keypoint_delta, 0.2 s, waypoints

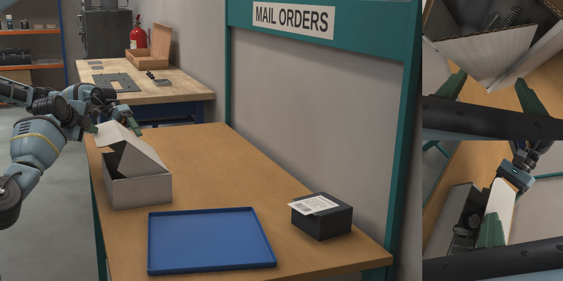R -363 411 1427, 33 50 80, 18 -86 47, 0. L -268 497 1578, 55 64 -53, -47 77 44, 80. Base. Camera 1421, 0 30 95, 100 1 0

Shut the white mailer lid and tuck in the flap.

R506534496503485511503475511 L500503499500498500497506503 B500500500
